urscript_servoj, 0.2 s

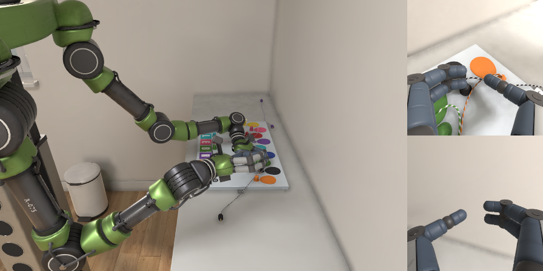R joints -15 0 122 41 -46 33, 629 -40 1179, 98 12 18, 4 -93 36, 25, tips 0 -21 130, 12 21 131, -12 21 130. L joints 24 30 57 62 -105 6, 694 269 911, 67 -55 -50, -67 -74 -9, 25, tips 0 22 130, 12 -21 130, -12 -19 130. Torso joints 648. Base. Camera 489 -714 1629, -3 87 -50, 100 2 -3
servoj([-0.2626, -0.0073, 2.1373, 0.7169, -0.8099, 0.5715]) # right
rq_move(204) # right
set_thumb([0.000, -0.021, 0.130]) # right
set_index([0.012, 0.021, 0.131]) # right
set_middle([-0.012, 0.021, 0.130]) # right
servoj([0.4115, 0.5205, 1.0001, 1.0831, -1.8352, 0.0993]) # left
rq_move(205) # left
set_thumb([0.000, 0.022, 0.130]) # left
set_index([0.012, -0.021, 0.130]) # left
set_middle([-0.012, -0.019, 0.130]) # left
set_torso([0.648])
set_base([0.000, 0.000, 0.0000])

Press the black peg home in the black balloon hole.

servoj([-0.2631, -0.0061, 2.1382, 0.7149, -0.8114, 0.5737]) # right
set_thumb([0.000, -0.022, 0.130]) # right
servoj([0.4237, 0.5014, 1.0495, 1.0938, -1.8568, 0.1235]) # left
rq_move(196) # left
set_thumb([0.000, 0.021, 0.129]) # left
set_middle([-0.012, -0.027, 0.135]) # left
set_base([0.000, 0.000, -0.0003])
